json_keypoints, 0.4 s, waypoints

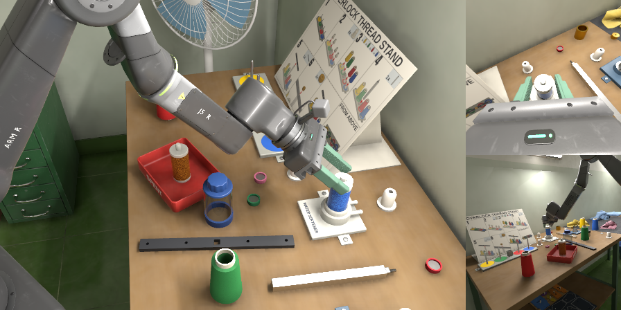R 647 -353 117, 31 -72 -62, -92 -39 0, 46. Base. Camera 75 -550 703, 57 46 -68, 63 -78 -1
{"arm": {"points": [610.1, -265.7, 191.0, 677.6, -339.6, 116.9, 616.4, -365.6, 116.9]}, "base": [0.0, 0.0, 0.000]}

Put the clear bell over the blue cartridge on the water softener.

{"arm": {"points": [596.4, -244.9, 230.0, 672.1, -311.2, 151.2, 591.2, -345.5, 151.4]}}
